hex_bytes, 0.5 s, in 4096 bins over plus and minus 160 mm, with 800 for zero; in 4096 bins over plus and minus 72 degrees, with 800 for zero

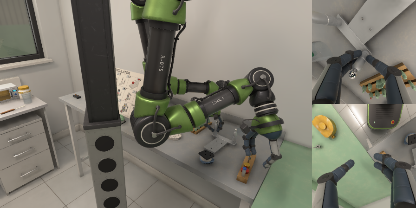R 325 417 519, 0 100 0, -32 0 95, 45, tips 0 -31 145, 12 30 147, -12 30 147. L 327 590 971, 26 96 -3, -96 26 7, 11, tips 0 13 145, 12 -13 146, -12 -16 146. Base. Camera 639, 0 41 91, 100 0 0

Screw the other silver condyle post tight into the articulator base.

7FF8057FF800800800A618008008008008008008008008007C87F08087F69ACE57FFF800800800800800800800800800800800800
